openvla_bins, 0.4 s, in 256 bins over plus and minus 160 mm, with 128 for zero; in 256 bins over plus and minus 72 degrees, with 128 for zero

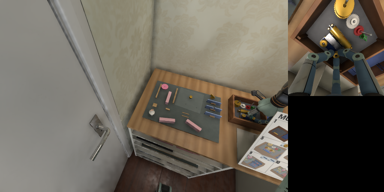R 588 115 704, 0 58 82, 100 4 -2, 13, tips 0 -14 147, 13 6 147, -12 8 146. Base. Camera 699, 0 -58 -82

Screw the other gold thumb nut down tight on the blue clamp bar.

128 127 127 128 78 56 40 128 121 130 136 131 130 121 133 130 128 128 128
